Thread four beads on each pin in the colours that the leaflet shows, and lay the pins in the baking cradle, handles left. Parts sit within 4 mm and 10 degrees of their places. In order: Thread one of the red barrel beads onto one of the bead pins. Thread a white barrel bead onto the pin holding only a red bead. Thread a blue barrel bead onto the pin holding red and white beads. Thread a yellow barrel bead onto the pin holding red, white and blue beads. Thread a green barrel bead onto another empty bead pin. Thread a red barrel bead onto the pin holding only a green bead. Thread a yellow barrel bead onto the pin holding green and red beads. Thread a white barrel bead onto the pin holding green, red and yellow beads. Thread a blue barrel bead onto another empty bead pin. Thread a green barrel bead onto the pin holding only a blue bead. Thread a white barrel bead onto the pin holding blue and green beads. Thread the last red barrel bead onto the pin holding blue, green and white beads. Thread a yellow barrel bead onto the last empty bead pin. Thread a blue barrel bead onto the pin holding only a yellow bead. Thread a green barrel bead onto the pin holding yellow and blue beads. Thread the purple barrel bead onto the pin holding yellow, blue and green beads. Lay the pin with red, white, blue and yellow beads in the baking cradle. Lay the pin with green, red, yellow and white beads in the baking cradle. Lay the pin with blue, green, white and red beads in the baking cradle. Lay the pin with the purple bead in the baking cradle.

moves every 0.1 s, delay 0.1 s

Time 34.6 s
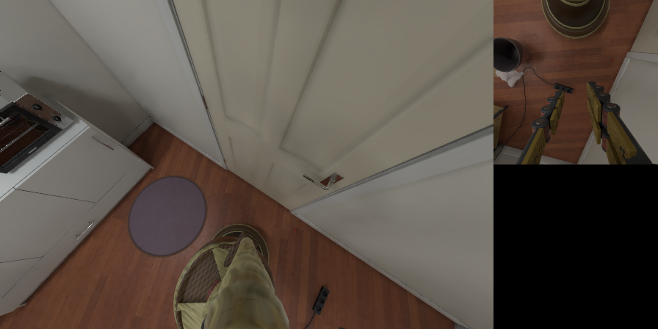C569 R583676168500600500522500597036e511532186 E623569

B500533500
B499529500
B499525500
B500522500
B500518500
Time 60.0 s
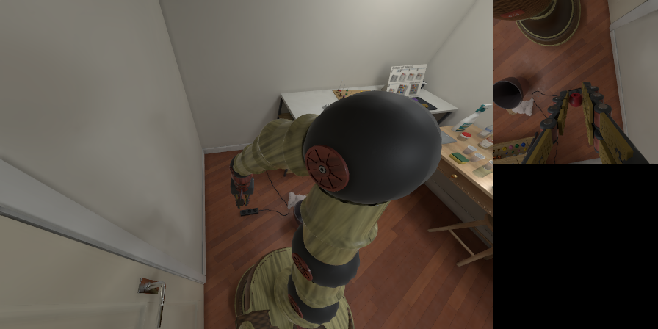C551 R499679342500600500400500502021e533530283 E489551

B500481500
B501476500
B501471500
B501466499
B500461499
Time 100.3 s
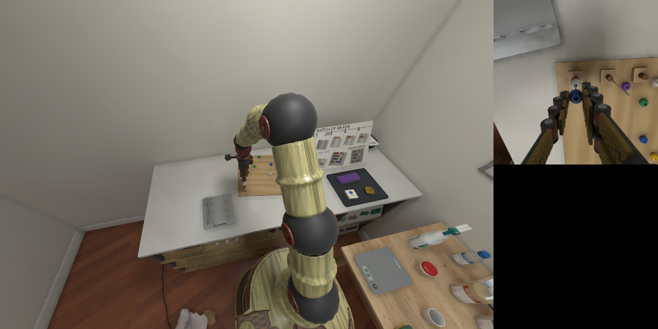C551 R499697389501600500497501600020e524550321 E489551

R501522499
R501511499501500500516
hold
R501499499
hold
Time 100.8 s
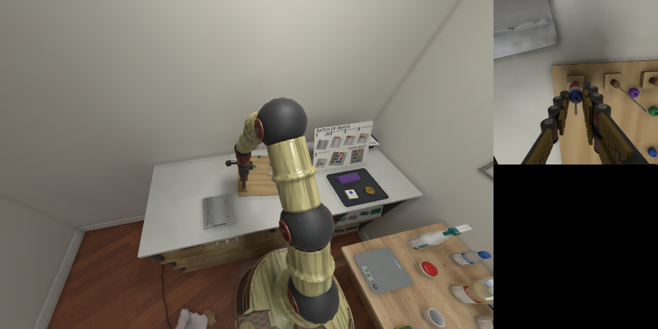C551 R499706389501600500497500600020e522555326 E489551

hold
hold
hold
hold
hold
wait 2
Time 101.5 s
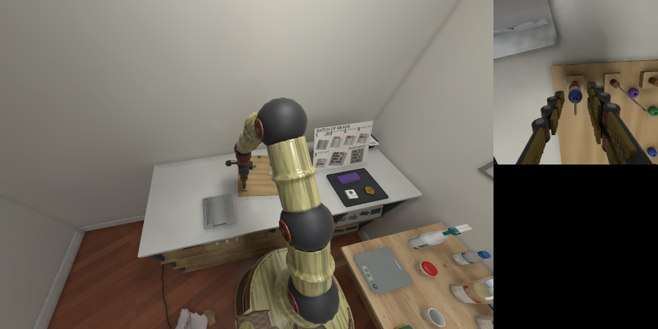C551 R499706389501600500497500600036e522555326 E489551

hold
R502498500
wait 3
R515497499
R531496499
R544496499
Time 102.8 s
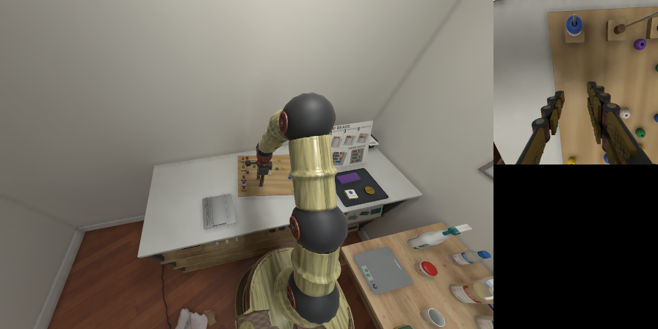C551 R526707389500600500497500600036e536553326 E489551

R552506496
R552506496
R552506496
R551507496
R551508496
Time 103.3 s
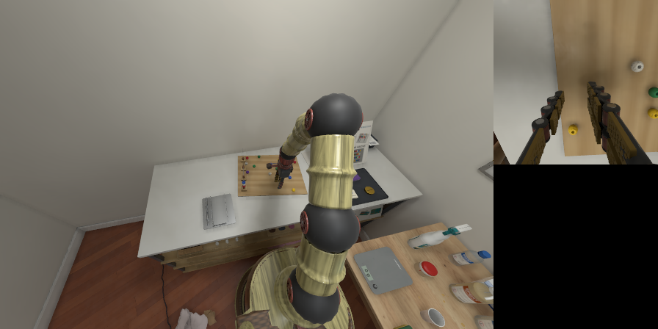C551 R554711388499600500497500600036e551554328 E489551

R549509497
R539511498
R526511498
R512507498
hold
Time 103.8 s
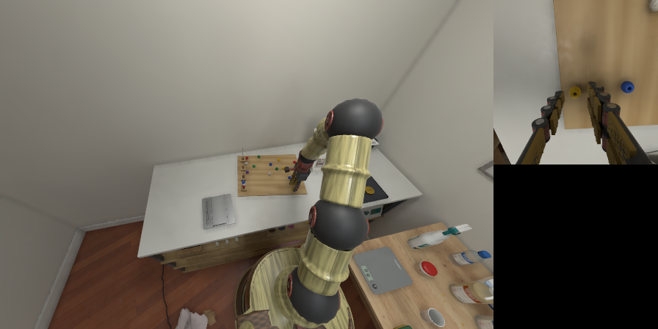C551 R575717387499600500497500600036e563559331 E489551

hold
hold
R500498499
hold
hold
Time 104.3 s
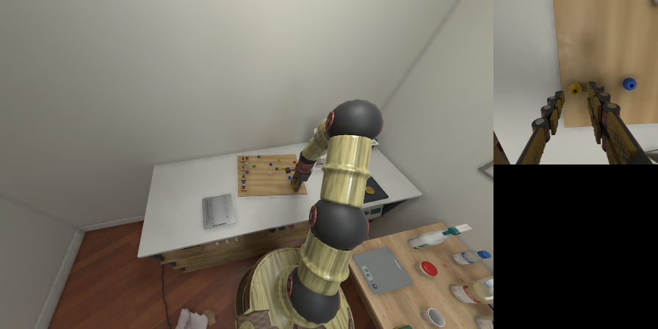C551 R577717386500600500497500600036e564559331 E489551

R499498499
R498498499
hold
hold
hold
R499509499
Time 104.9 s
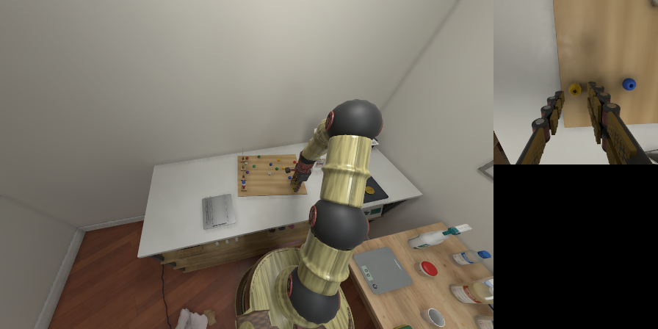C551 R576717387500600500497500600036e564559331 E489551

R499518499
R498517498
R499508499
R499502498
hold
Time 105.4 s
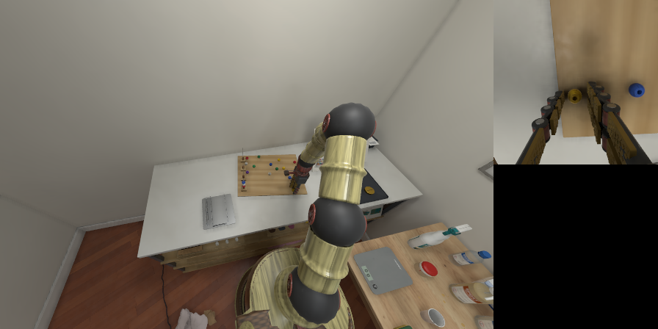C551 R576724386500600500497500600036e564563335 E489551

hold
R499498499500500500480
hold
Re500502508
hold
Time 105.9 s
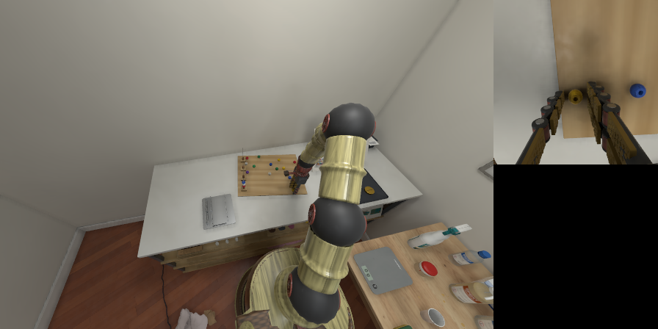C551 R576724386500600500497500600035e564563335 E489551

R500499499
hold
hold
hold
R498496499500500500495
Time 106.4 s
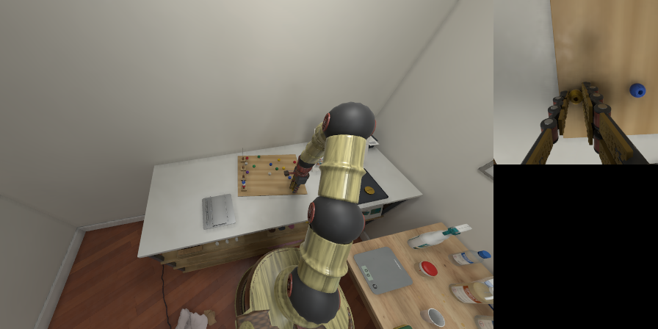C551 R576724386500600500497500600020e565563336 E489551

R493485499
R485472500
R471467500
R458468501
R450472502
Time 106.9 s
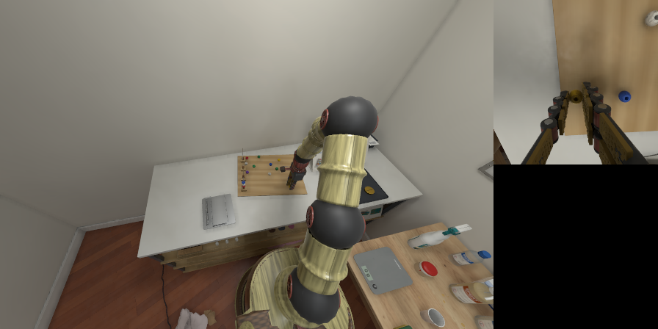C551 R567714387500600501497499600020e559557331 E489551

R448474502
R449476502
R449475502
R449474502
R449474502
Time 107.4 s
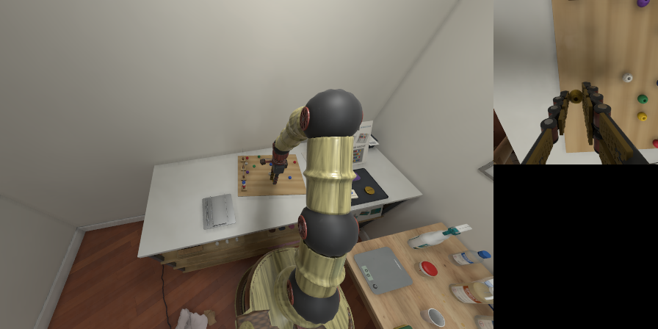C551 R540700388501600500497500600020e545549323 E489551

R449475502
R449476502
R449478501
R449481501
R455487500
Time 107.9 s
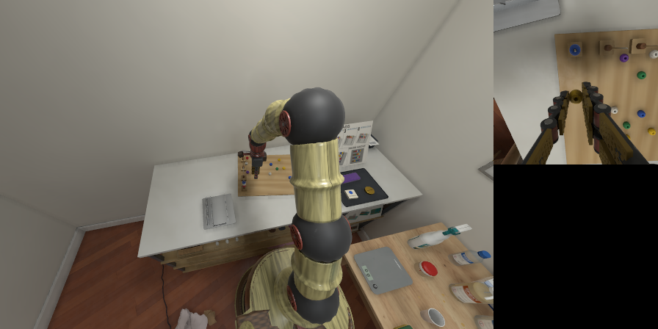C551 R512688389501600501497500600020e533545316 E489551

R465492499
R482496499
hold
hold
R502499499500500501500
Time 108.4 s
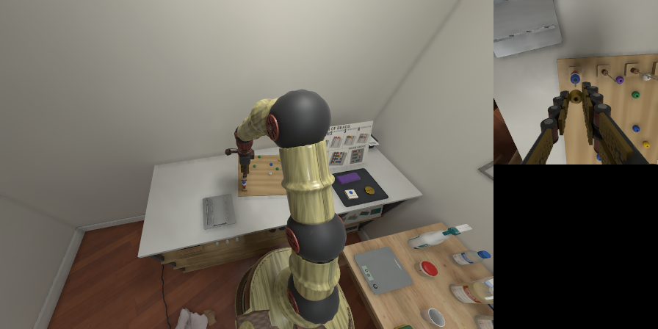C551 R500685389500600500497500600020e527545315 E489551

hold
hold
R497504499
R495510499
R497511499
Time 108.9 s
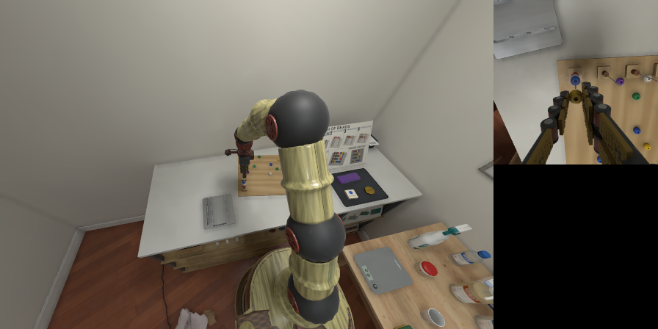C551 R499687390500600500497500600020e526546316 E489551

R500508500
hold
R502500499
hold
hold
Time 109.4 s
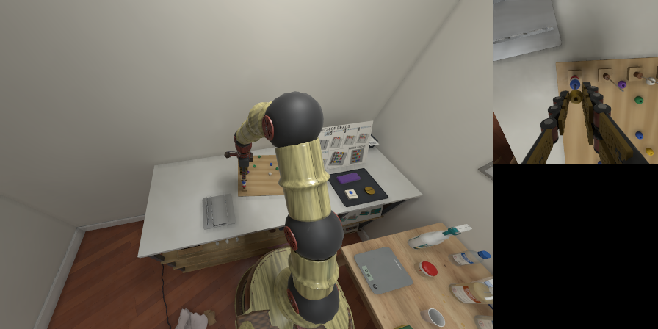C551 R499691389500600500497500600020e525548318 E489551

hold
R501498499
hold
hold
R502498499
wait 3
R501503499
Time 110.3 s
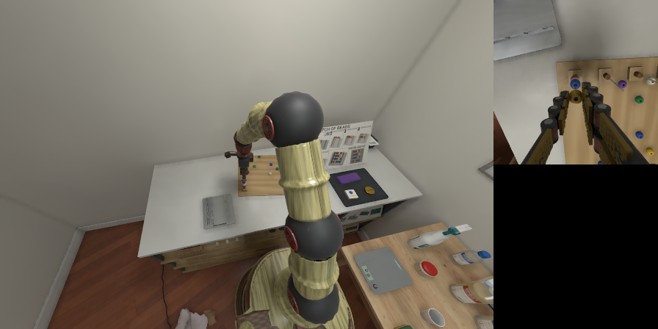C551 R499690389500600500497500600020e525548318 E489551

R501507499
R501510499
R501510499
R501514499
R501518499
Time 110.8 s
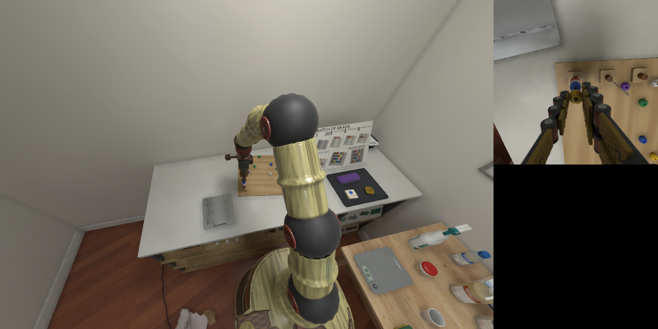C551 R499696389500600500497500600020e524550320 E489551

R501515499
R501509499500500500516
R501502499
hold
hold
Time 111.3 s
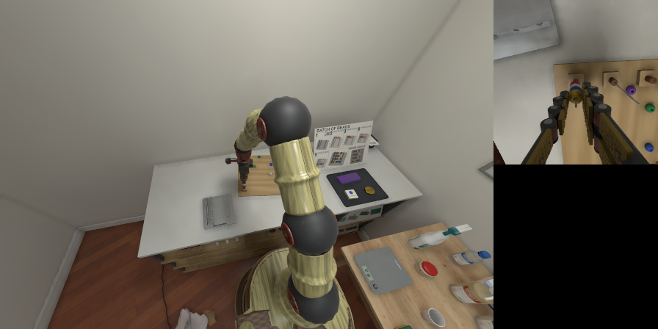C551 R499702389500600500497500600022e523553324 E489551

hold
hold
hold
hold
R516497501
R532496504
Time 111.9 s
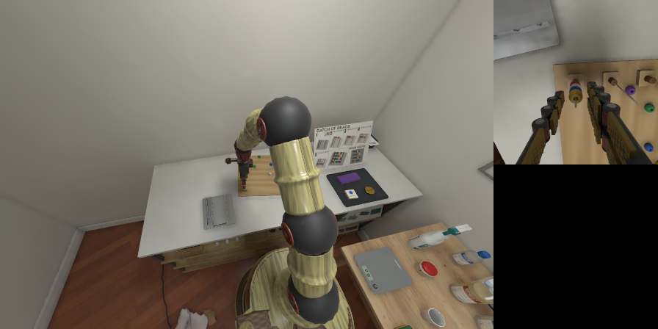C551 R499702389500600500497500600036e523553324 E489551

R544497511
R548501518500502500500
R546507526500503500500
R543510532500503500500
R541512534501503499500
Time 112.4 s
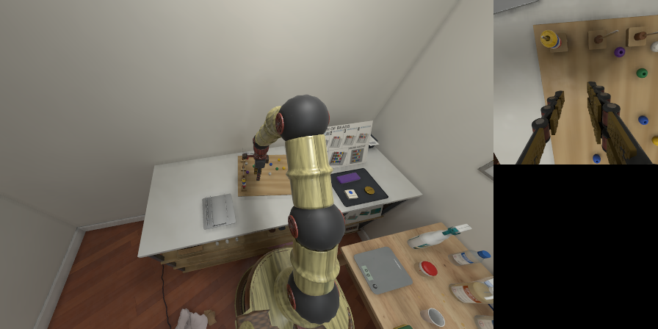C551 R522704399499600499500501600036e533555329 E489551

R540511534501503499500
R540511534501503499500
R541511534501503499500
R540512534501503499500
R538513533501503500500
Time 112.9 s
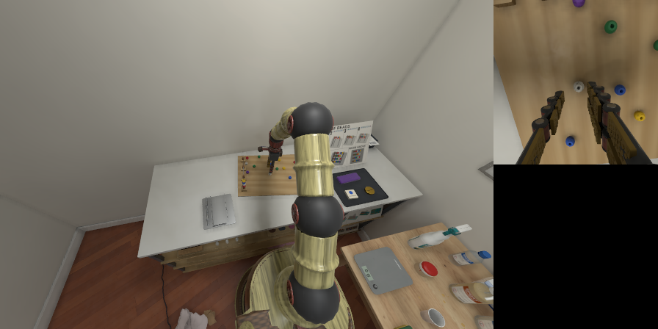C551 R543711418500600499506501600036e544566341 E489551

R531515526501503500500
R521514517501502499500
R509507508501501499500
R502500501
hold
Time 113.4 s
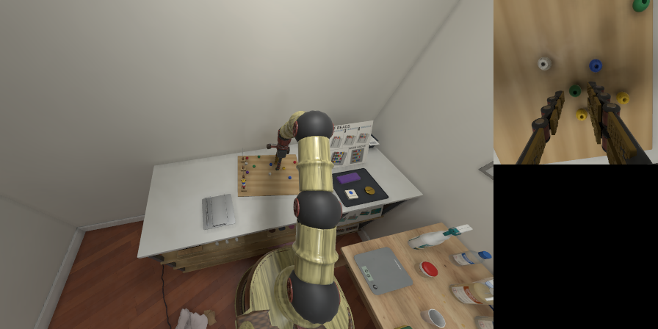C551 R555718428499600499509501600036e551578349 E489551

hold
hold
hold
R499499500
R498499500
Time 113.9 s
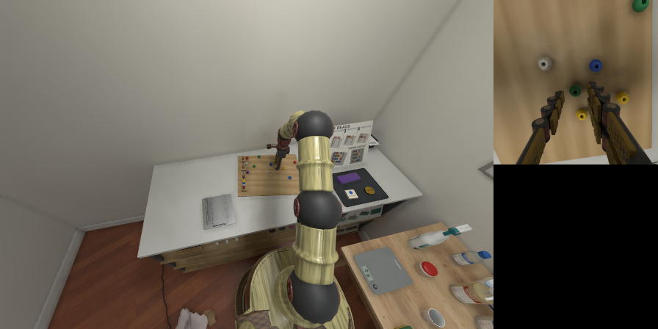C551 R555717428500600500509500600036e551577349 E489551

hold
hold
hold
R500508498
R501517498
R501517498
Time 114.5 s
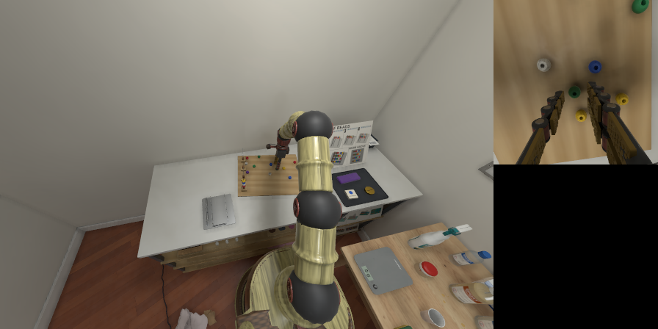C551 R554719429500600500509500600036e551578350 E489551

R500509499
R500502499
R500499498
R500498498501500500480
hold
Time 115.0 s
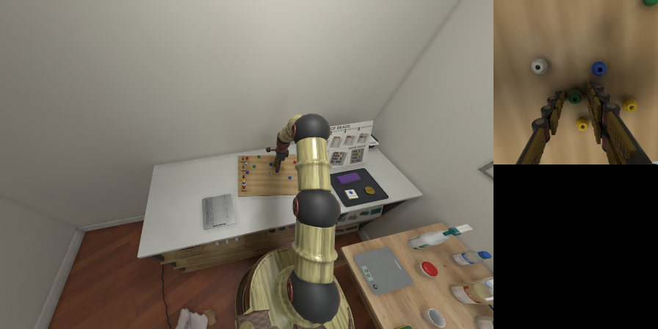C551 R555724428500600500509500600036e551582351 E489551

hold
hold
hold
hold
hold
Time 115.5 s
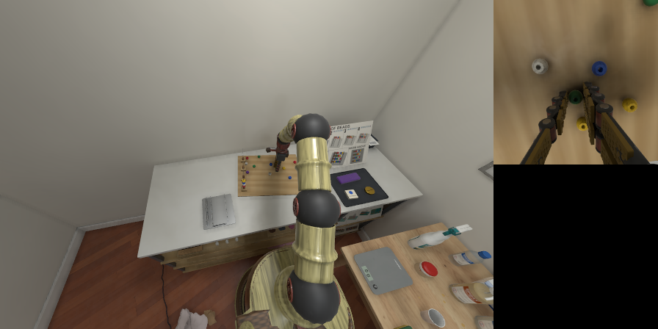C551 R555725428500600500509500600020e551581351 E489551

hold
R499496499500500500495
R495485498
R490471495
R478464489500499500500
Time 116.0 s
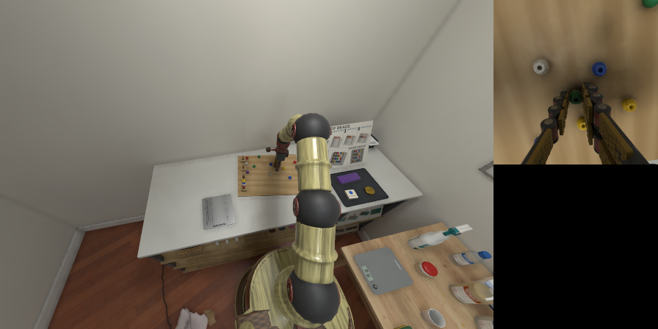C551 R554723428500600500509500600020e551580350 E489551

R467464484499498500500
R460467482499497499500
R458469482499497500500
R457471481499497501500
R458470481499497501500
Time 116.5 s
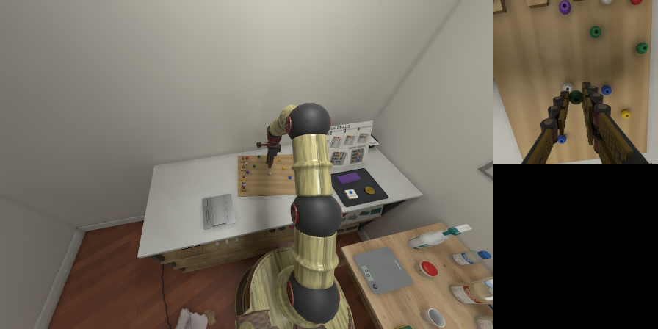C551 R537705421500600501505499600020e542566340 E489551

R459470481500497500500
R458470482500497500500
R456474483499497501500
R455478486499497501500
R459485491
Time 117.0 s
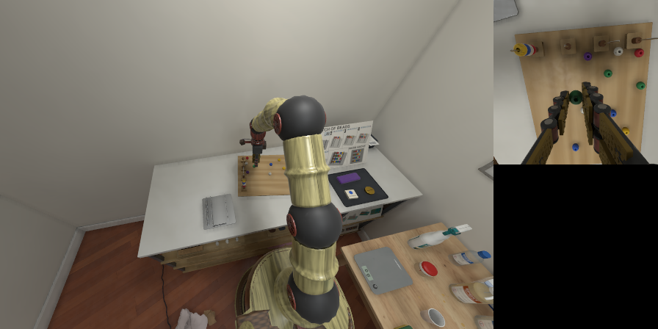C551 R514690411500600501500499600020e532555329 E489551

R467491495499498501500
R483496498
R496498499500499501500
hold
hold
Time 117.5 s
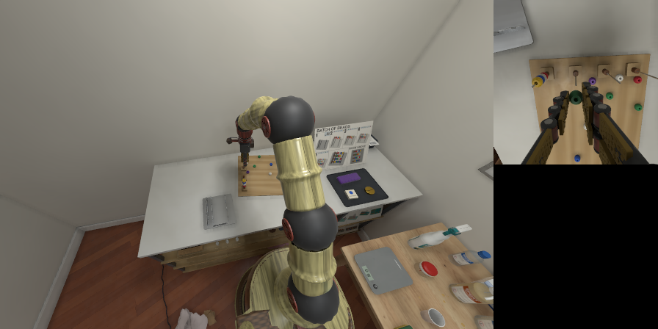C551 R500686409500600500497500600020e526554326 E489551

hold
hold
hold
R502498499
hold
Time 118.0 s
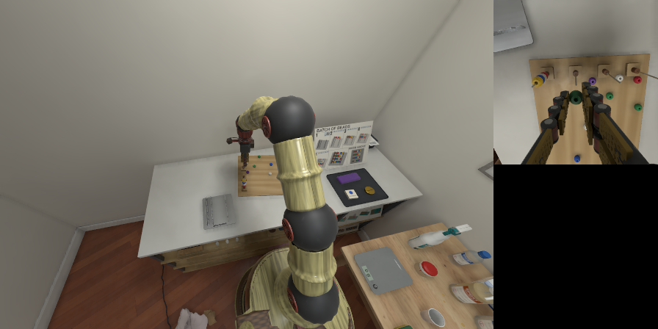C551 R500686409500600500496500600020e526554326 E489551

hold
hold
R496504499
R492510500
R494511500
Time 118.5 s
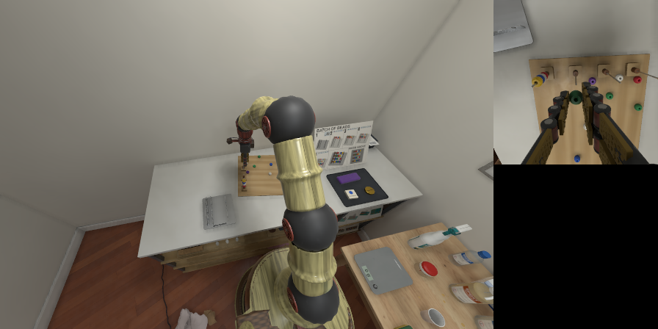C551 R499686409500600500496500600020e525555327 E489551

R499508500
R501503499
hold
hold
hold
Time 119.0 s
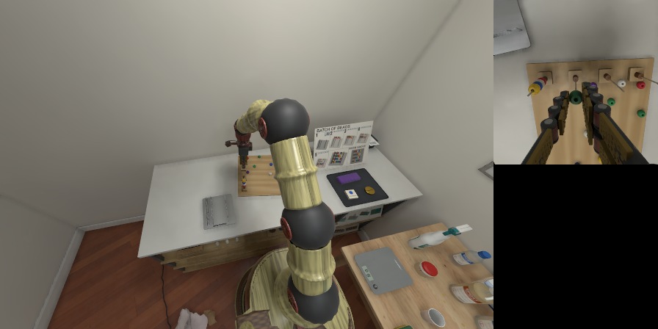C551 R498691409500600500496500600020e524557328 E489551

R501502500
R501507500
R501513500
R501518499
R501526499
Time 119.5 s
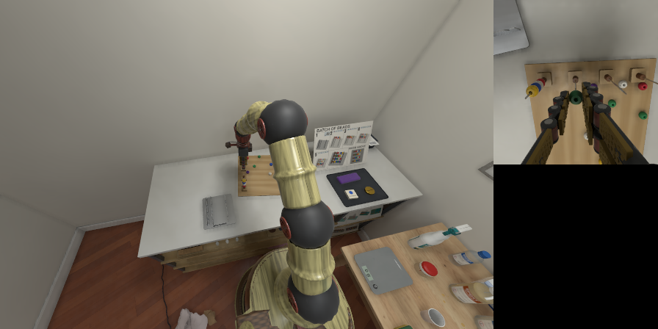C551 R498694409500600500496500600020e523559330 E489551

R501533499
R501536499
R501534499
R501523499
R501511499501500500516
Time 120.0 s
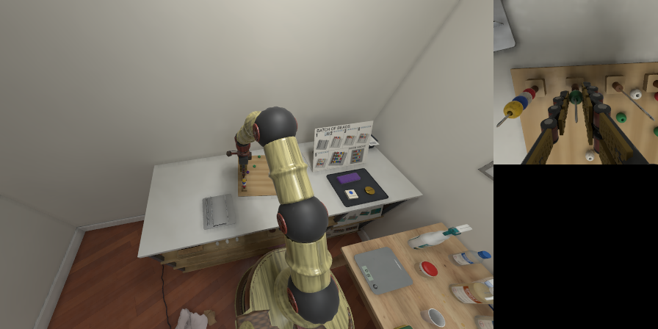C551 R498712409500600500496500600020e521568337 E489551

R501502499
hold
hold
hold
hold
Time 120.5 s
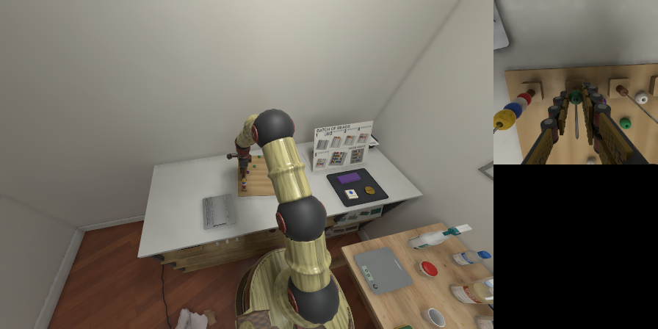C551 R498715409500600500496500600020e521570339 E489551

hold
hold
hold
hold
hold
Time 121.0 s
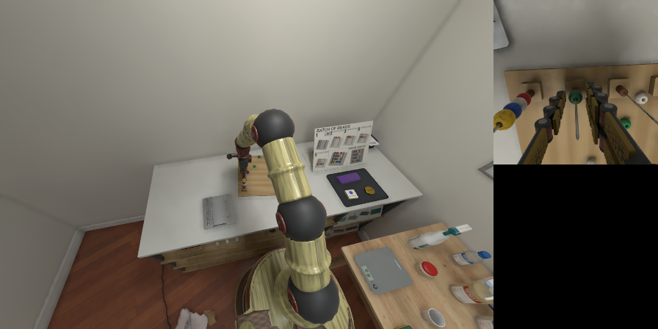C551 R498715409500600500496500600035e521570339 E489551

hold
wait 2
R517496500
R533494502
R547493507
R553495511
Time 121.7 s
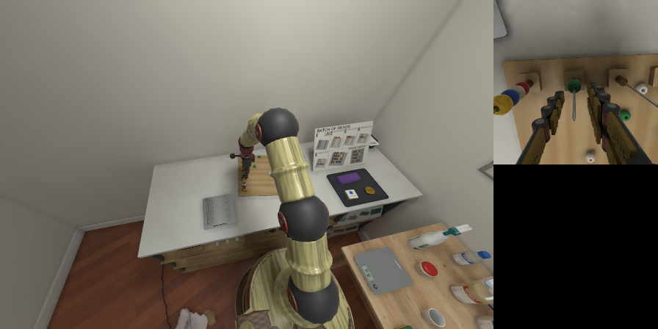C551 R505714410500600500496500600036e525568339 E489551

R554496516
R553498520
R552499521
R552499521
R553498521
